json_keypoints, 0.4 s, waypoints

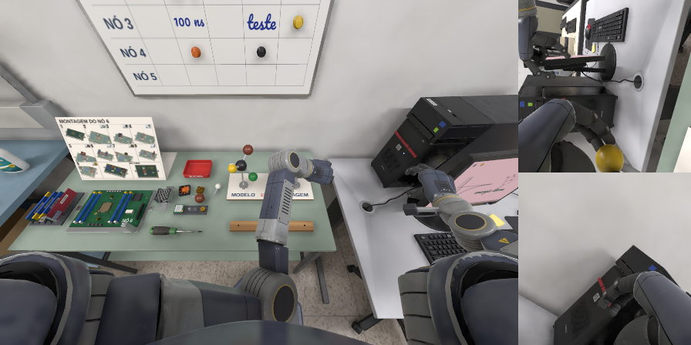R 433 -517 1023, 51 -23 -83, 83 -14 54, 53, tips 15 13 124, 24 81 125, 6 81 125, -10 41 66, -21 39 59. L 486 -216 992, 61 -20 -77, 32 95 1, 27, tips 15 -25 124, 24 -67 125, 7 -67 125, -10 -43 55, -22 -42 51. Base. Head 0 53. Camera 107 -3 1513, 61 0 -80, 0 -100 0
{"right": {"points": [372.1, -490.2, 1123.1, 402.9, -512.3, 1003.6, 463.3, -522.4, 1043.3], "thumb": [14.5, 12.8, 124.3], "index": [24.2, 80.8, 125.2], "middle": [6.4, 80.7, 125.4], "ring": [-9.9, 40.5, 66.4], "little": [-21.0, 39.0, 59.5]}, "left": {"points": [412.9, -191.4, 1083.5, 493.7, -193.3, 991.6, 478.5, -238.1, 991.4], "thumb": [15.3, -24.9, 124.1], "index": [23.8, -67.0, 125.2], "middle": [6.6, -67.5, 125.0], "ring": [-10.2, -42.6, 55.4], "little": [-22.2, -41.9, 50.5]}, "base": [0.0, 0.0, 0.000], "head": [-0.001, 0.918]}

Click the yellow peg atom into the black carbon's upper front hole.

{"right": {"points": [372.0, -490.1, 1122.9, 403.0, -512.3, 1003.5, 463.0, -522.3, 1042.9], "index": [24.2, 81.0, 125.2], "ring": [-9.9, 40.6, 65.9], "little": [-21.2, 39.4, 59.3]}, "left": {"points": [404.3, -189.5, 1095.5, 494.7, -203.0, 1016.0, 478.6, -230.6, 1009.1], "thumb": [16.8, -39.7, 120.2], "index": [22.7, -59.6, 123.4], "middle": [6.2, -59.8, 122.3], "ring": [-10.5, -42.4, 55.5], "little": [-21.6, -41.8, 50.9]}, "base": [0.1, 0.0, 0.000]}
